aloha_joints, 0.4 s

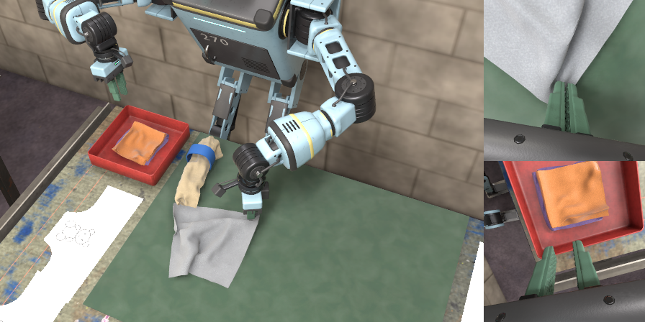R joints 122 51 -78 121 98 -92 -18, 440 -185 1009, 8 15 -99, 100 -2 8, 22. L joints 123 44 -104 83 96 -79 -22, 581 294 881, 0 -3 -100, -86 -50 1, 2. Torso joints 394. Base. Camera 1404 722 2158, -58 -31 -75, -44 90 -3
[2.142, 0.774, -1.814, 1.455, 1.675, -1.378, -0.381, 0.02, 2.128, 0.885, -1.365, 2.107, 1.716, -1.602, -0.320, 0.20, 0.394, 0.000, 0.000, 0.000]

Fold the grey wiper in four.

[2.138, 0.787, -1.803, 1.408, 1.679, -1.393, -0.498, 0.04, 2.128, 0.885, -1.365, 2.107, 1.716, -1.602, -0.320, 0.20, 0.394, 0.000, 0.000, 0.000]
